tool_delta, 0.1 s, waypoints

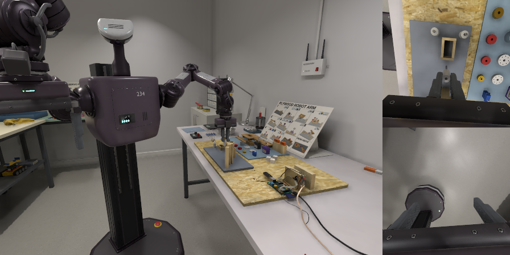R -275 112 321, 0 100 0, -73 0 -68, 110. L 181 312 1000, 0 100 0, 97 0 23, 15. Base. Camera 410, -1 23 97, 100 3 0

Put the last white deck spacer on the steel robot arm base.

R500500500 L500500511500499500485 B500500500
